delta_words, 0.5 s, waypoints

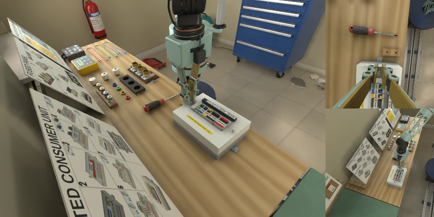R 59 441 533, 1 100 0, 84 0 54, 13. Base. Camera 534, -7 67 73, 100 10 0

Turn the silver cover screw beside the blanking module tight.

R left 4 near 6 ccw 47
